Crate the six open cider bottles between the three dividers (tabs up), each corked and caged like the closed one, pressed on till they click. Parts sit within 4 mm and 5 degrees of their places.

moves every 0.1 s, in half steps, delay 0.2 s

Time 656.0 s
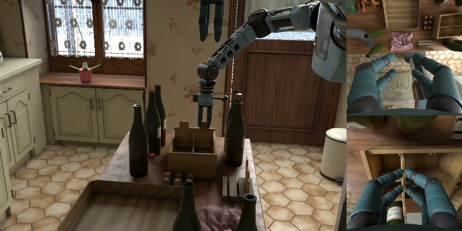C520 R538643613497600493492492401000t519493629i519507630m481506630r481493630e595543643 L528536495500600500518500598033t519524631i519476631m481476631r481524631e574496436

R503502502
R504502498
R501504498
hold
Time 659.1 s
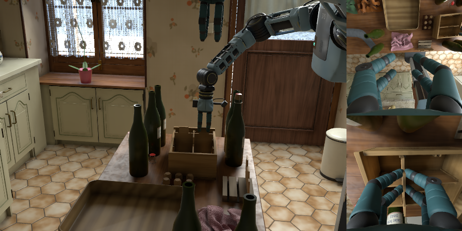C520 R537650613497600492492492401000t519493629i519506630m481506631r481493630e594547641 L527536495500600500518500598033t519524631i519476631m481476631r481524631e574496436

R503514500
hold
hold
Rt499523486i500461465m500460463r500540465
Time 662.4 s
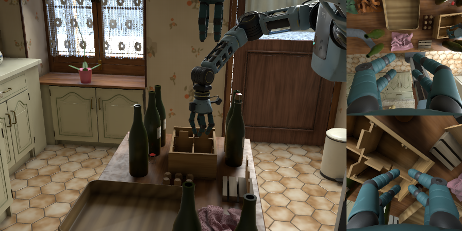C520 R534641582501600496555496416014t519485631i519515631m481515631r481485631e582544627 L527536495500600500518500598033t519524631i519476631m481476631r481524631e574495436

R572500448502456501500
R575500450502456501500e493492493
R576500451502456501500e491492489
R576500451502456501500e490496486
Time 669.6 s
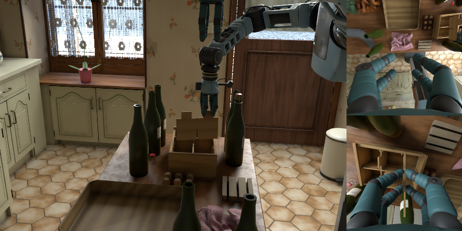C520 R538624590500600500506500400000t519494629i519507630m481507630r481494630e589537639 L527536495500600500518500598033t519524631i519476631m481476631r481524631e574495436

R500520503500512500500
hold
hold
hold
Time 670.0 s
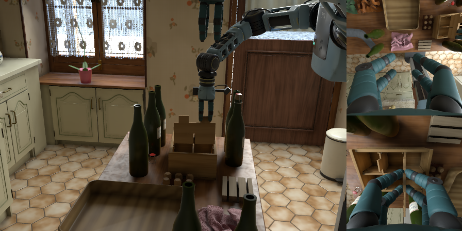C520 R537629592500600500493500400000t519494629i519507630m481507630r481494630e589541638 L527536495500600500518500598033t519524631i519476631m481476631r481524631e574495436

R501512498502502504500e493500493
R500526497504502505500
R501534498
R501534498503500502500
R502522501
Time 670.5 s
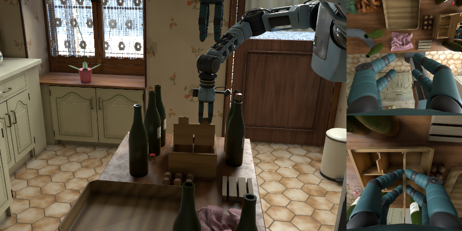C520 R536631592499600501492501400000t519494629i519507630m481507630r481494630e588541637 L527536495500600500518500598033t519524631i519476631m481476631r481524631e574495436

hold
hold
hold
R503514500
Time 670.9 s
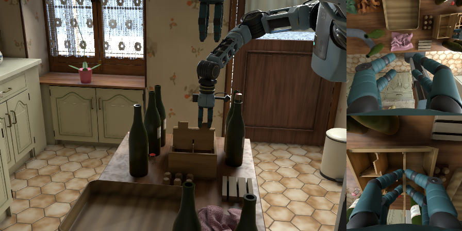C520 R536636592498600502492502400000t519494629i519507630m481507630r481494630e587543635 L527536495500600500518500598033t519524631i519476631m481476631r481524631e574495436

R503530500
R503538500
R502534501
R503526502
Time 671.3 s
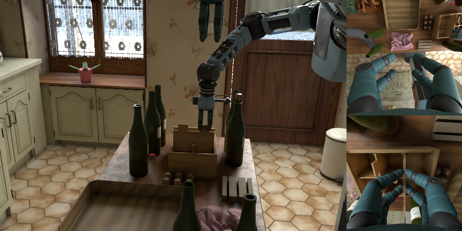C520 R536639592498600502492502400000t519494629i519507630m481507630r481494630e587545634 L527536495500600500518500598033t519524631i519476631m481476631r481524631e574495436

R502516501
R503508500
hold
hold
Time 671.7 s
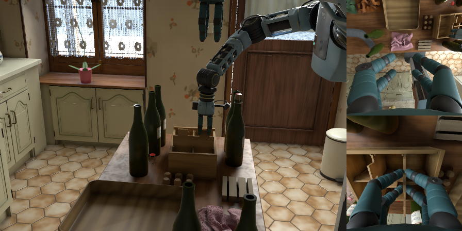C520 R536644592498600502492502400000t519494629i519507630m481507630r481494630e587548633 L527536495500600500518500598033t519524631i519476631m481476631r481524631e574495436

hold
R502518501
R502538501
R503548500t500531477i500455452m500454449
R503544500
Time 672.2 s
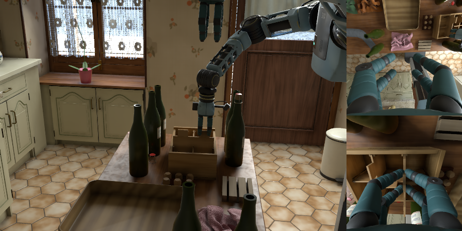C520 R536645592498600502492502400000t519494629i519507630m481507630r481494630e587548632 L527536495500600500518500598033t519524631i519476631m481476631r481524631e574495436

R502534501
R502522501
R503512500
R503504500
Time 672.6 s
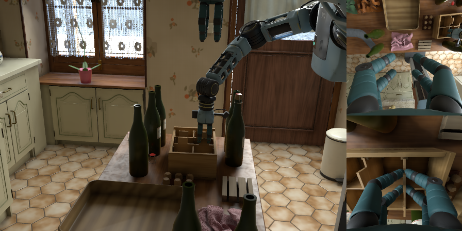C520 R536653592498600502492502400000t519494629i519507630m481507630r481494630e586553629 L527536495500600500518500598033t519524631i519476631m481476631r481524631e574495436

hold
hold
Rt500524484i500461467m500460464r500539466
Rt500509496i500484492m500483492r500516492
Rt500499500i500501500m500501500r500499500
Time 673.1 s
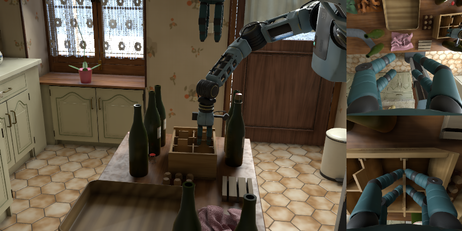C520 R536655592498600502492502400000t519493629i519508630m481508631r481493630e586554628 L527536495500600500518500598033t519524631i519476631m481476631r481524631e574495436

Rt500497500i500503500m500503500r500497500
Rt500496500i500504500m500504500r500496500
hold
Ri500502500
Rt500498501i500502501m500503500r500497500
Rt500497501i500503501m500503500r500497500
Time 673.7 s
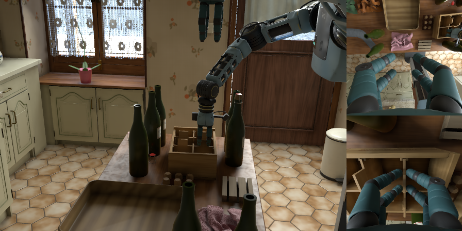C520 R536655592498600502492502400006t519489630i519512630m481512631r481489631e586554628 L527536495500600500518500598033t519524631i519476631m481476631r481524631e574495436

Rr500497500
hold
Rm500501500
Rt500499500i500501500
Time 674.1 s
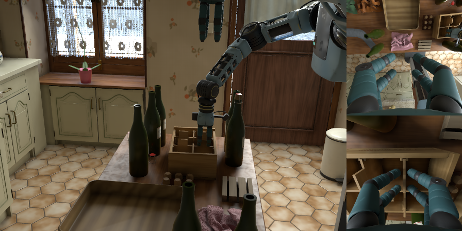C520 R536655592498600502492502400012t519486631i519514631m481515631r481485631e586554629 L527536495500600500518500598033t519524631i519476631m481476631r481524631e574495436

hold
R503494500e495496497 L504502498
R503474500e497480508 L509514484
R502448501e500470517 L512532467
R504416505e507450535 L518552444
R506390509e511442540 L521568426
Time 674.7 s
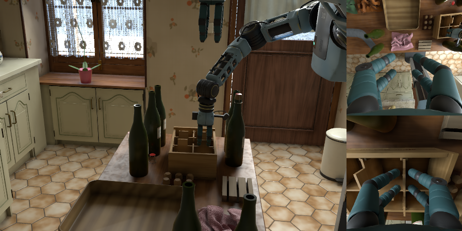C520 R536654592498600502492502400014t519485631i519515631m481515631r481485631e586553629 L528537494500600500518500598033t519524631i519476631m481476631r481524631e574496435

R508378520498500499500e521438547 L525580417
R510374537e533436553 L526584413500498500500
R516386560e545442557 L527586411
R522398580500500497500e557448558 L526586413
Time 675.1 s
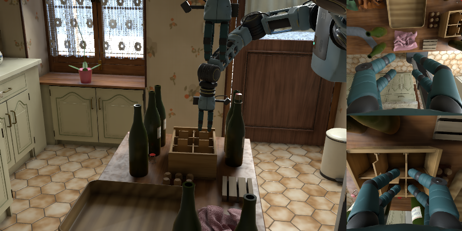C520 R536636594497600502492502400014t519485631i519515631m481515631r481485631e588543636 L530548482500600500518500598033t519524631i519476631m481476631r481524631e580505424

R536412594 L526586413
R550422599 L527586414
R565432598500500497500 L526586413
R579438593 L527588411
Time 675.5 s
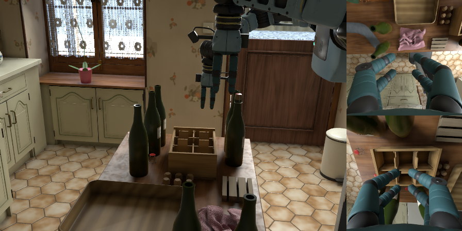C520 R540617606498600501492501400014t519485631i519515631m481515631r481485631e599533647 L535564466500600501517499599033t519524631i519476631m481476631r481524631e590519414

R589444588 L527586411e570560481
R596448583500500497500 L526586408497498500500
R600450581 L525586407
R601452579 L523586409
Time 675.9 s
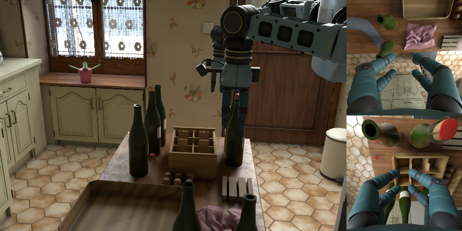C520 R552606623498600501492501400014t519485631i519515631m481515631r481485631e619530658 L539580450500600501517499598033t519524631i519476631m481476631r481524631e603533409

R601452579 L523582413
R601452579500500497500 L521576419
R599454575 L518562434
R593456569e601528472 L513546450
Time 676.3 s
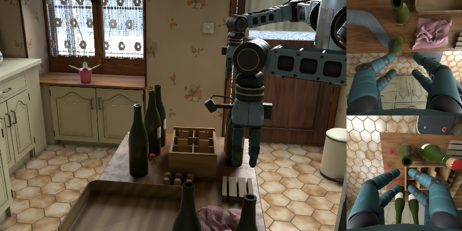C520 R570596637498600500492500400014t519485631i519515631m481515631r481485631e643531661 L543596434500600501516499599033t519524631i519476631m481476631r481524631e615540408

R577464557e583524473 L508526471499498502500
R557476543
R535486527
L500500500
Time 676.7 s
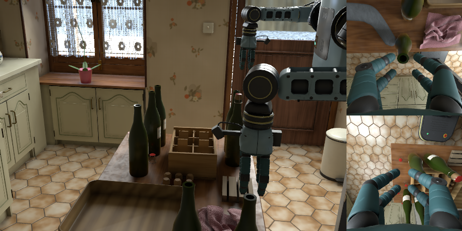C520 R586589649498600500492500400014t519485631i519515631m481515631r481485631e663535656 L546605425500600500516500599033t519524631i519476631m481476631r481524631e620541408

hold
hold
hold
L500522500
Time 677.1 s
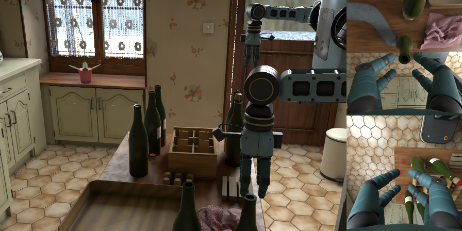C520 R590587653499600500492500400014t519485631i519515631m481515631r481485631e667536655 L546605424500600500515500599033t519524631i519476631m481476631r481524631e620542408

L500546500e485480497
L500572500e473468496
L500584500e463464496
L500580500e461476499
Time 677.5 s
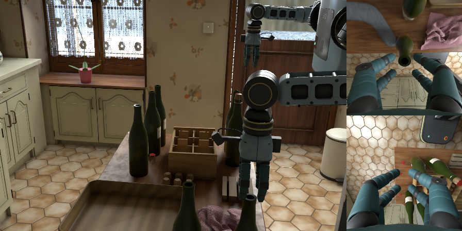C520 R590587653499600500492500400014t519485631i519515631m481515631r481485631e667536655 L546609424500600500516500599033t519524631i519476631m481476631r481524631e619541408

L503564500e466482500
L503542500
L504528501
L502514501
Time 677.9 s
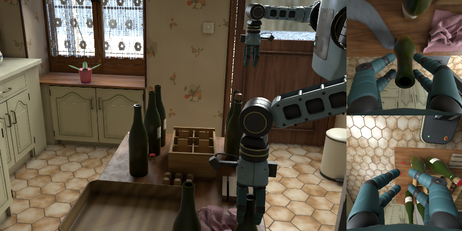C520 R590587653499600500492500400014t519485631i519515631m481515631r481485631e667535655 L545623424500600500515500599033t519524631i519476631m481476631r481524631e612535408

hold
hold
Lt500495500i500504500m500504500r500496500
hold
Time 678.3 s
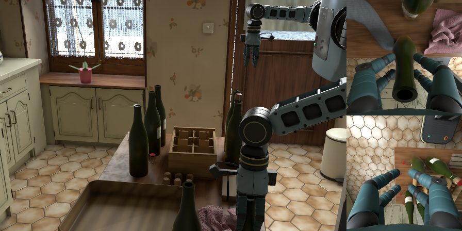C520 R590587653499600500492500400014t519485631i519515631m481515631r481485631e667536655 L545627424500600500515500599033t519524631i519476631m481476631r481524631e610535408

Lt500495500i500504500m500504500r500496500
Lt500495500i500504500m500504500r500496500
Lt500495500i500504500m500504500r500496500
Lt500495500i500504500m500504500r500496500
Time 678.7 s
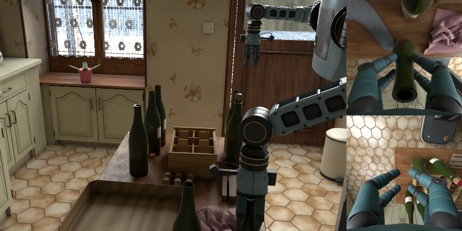C520 R590587653499600500492500400014t519485631i519515631m481515631r481485631e667536655 L545627424500600500515500599023t519519631i519480631m481480631r481520631e610535408

Lt500495500i500504500m500504500r500496500
Lt500501500i500504500m500504500r500496500
Li500504500m500504500r500496500
L502500497t500501499i500504500m500499500r500501500
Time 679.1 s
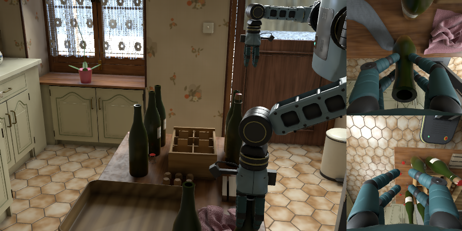C520 R590587653499600500492500400014t519485631i519515631m481515631r481485631e667536655 L545627425500600500516500599015t519515632i519484631m481484631r481516631e610535408

Li500505500
Lt500494498i500506498m500508497r500491497
Lt500486495i500515493m500519492r500479491
Lt500481492i500523487m500526487r500471486
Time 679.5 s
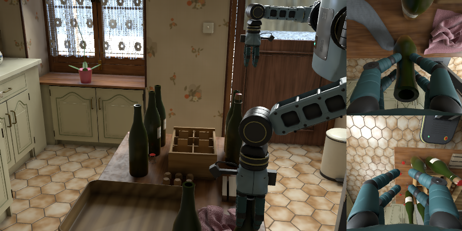C520 R590587653499600500492500400014t519485631i519515631m481515631r481485631e667536655 L545627424500600500515500599013t519517631i519488631m481485631r481517631e610535408

Lt500484493i500521488m500522489r500475487
Lt499485493i500522487m500523488r500474487
Lt499488495i500520489m500521489r500476488
Lt499487494i500522488m500523488r500475487
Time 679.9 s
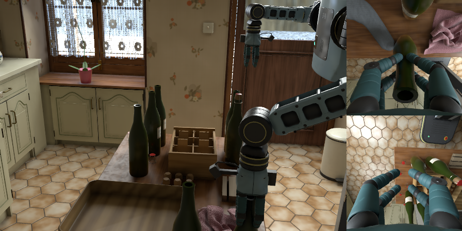C520 R590587653499600500492500400014t519485631i519515631m481515631r481485631e667536655 L545627424500600500515500599005t520511629i519490630m481488630r481514631e610535408

Lt499485493i500525486m500526486r500472485
Lt499483491i500527483m500528483r500469482
L503496500t498482491i500528482m500529482r500467481
L503484500t498485492i500526484m500526484r500470483
L503468500t498488494i500523487m500524487r500473486
L501442506500502500500t498486493i500526484m500527484r500470483
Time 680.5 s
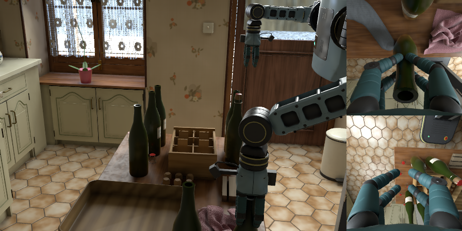C520 R590587653499600500492500400014t519485631i519515631m481515631r481485631e667536655 L545627424500600500515500599003t520510629i519490630m481489630r481514631e610535408

L501420516t498484492i500528482m500529482r500468481
L501404533
L502404548t498484491
L500412569
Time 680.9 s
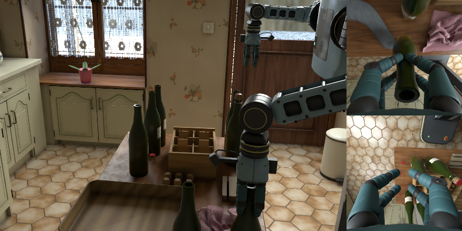C520 R589587652499600500492500400014t519485631i519515631m481515631r481485631e667536655 L545618425500600500516500599003t520510629i519490630m481489630r481514631e614535407

L496426588
L495442607500502500500
L494454621
L497466631
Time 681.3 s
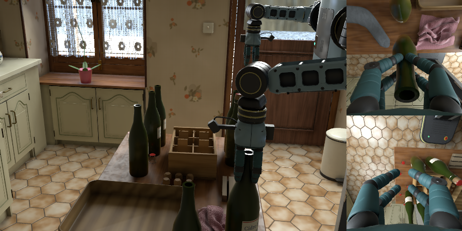C520 R590587652499600500492500400014t519485631i519515631m481515631r481485631e667536655 L544603440500600500517500599003t520509628i519490630m481489630r481514631e612533407

L497474635
L497480635
Re502500501 L497482635502502501500e392478541
L496482633e388476553
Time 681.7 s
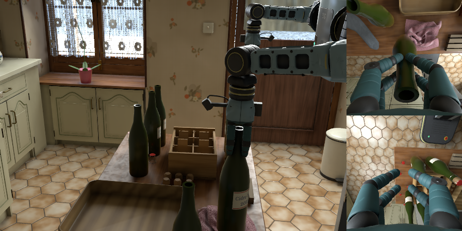C520 R590587652499600500492500400014t519485631i519515631m481515631r481485631e667536655 L543600460500600499517501599003t520509628i519490630m481489630r481514631e601532409

L496480633e389472566
L496480633e393476574
L498480634e396480590
L497480635502502501500e403484598
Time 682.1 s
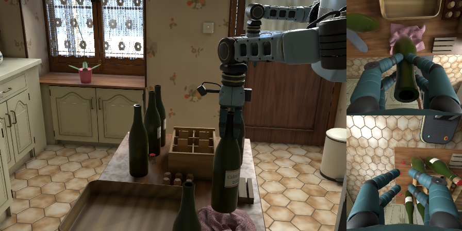C520 R589587653499600500492500400014t519485631i519515631m481515631r481485631e667536655 L541598484500600499518501598003t520509628i519490630m481489630r481514631e581528418

L495482634e413486605
L495480634e423490612
L496480633e435490616
L496480633e446490617
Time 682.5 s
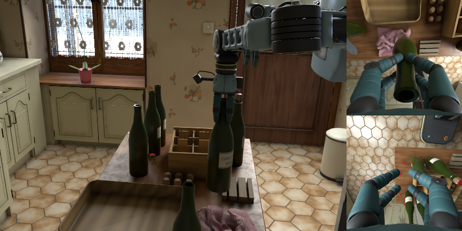C520 R590587653499600500492500400014t519485631i519515631m481515631r481485631e667536655 L540597508500600499519501598003t520509628i519490630m481489630r481514631e563525434

L496480633503502500500e456494623
L495480631e467496626
L495480631
L495480631
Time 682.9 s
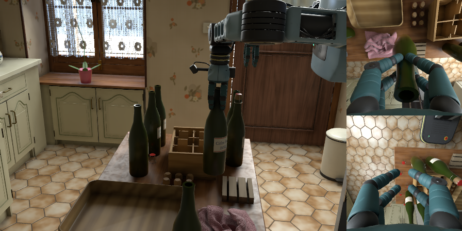C520 R590587653499600500492500400014t519485631i519515631m481515631r481485631e667536655 L539595532501600499520501598003t520509628i519490630m481489630r481514631e552524456

L495480631
L496480630503502502500
L497480625
L497480611
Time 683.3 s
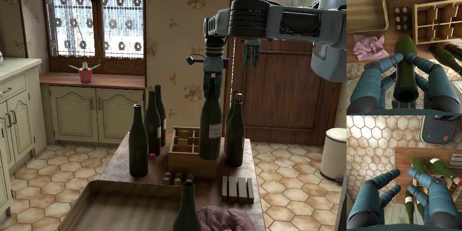C520 R590587653499600500492500400014t519485631i519515631m481515631r481485631e667536655 L537593556501600499520501598003t520509628i519490630m481489630r481514631e549525479

L496482595
L498484572
L497486552
L499486529
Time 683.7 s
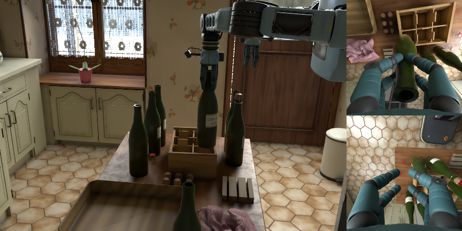C520 R590587653499600500492500400014t519485631i519515631m481515631r481485631e667536655 L536591578501600499521500598003t520509628i519490630m481489630r481514631e555527503

hold
hold
hold
hold
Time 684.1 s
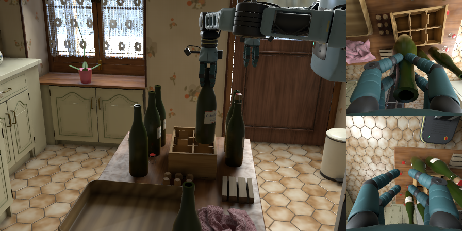C520 R590587653499600500492500400014t519485631i519515631m481515631r481485631e667536655 L536591582500600500521500598003t520509628i519490630m481489630r481514631e557528508

hold
hold
L503490495
L503490492
hold
